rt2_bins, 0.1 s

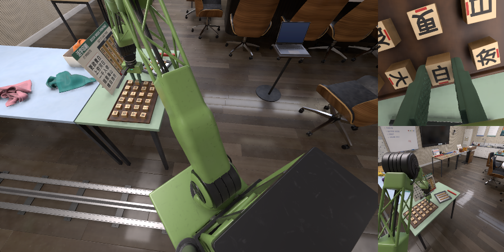R 851 -24 29, 0 0 -100, 67 75 0, 27. Base. Camera -1 154 669, 47 -33 -82, -57 -82 0

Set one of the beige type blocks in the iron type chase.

0 132 124 136 128 128 139 204 128 128 128
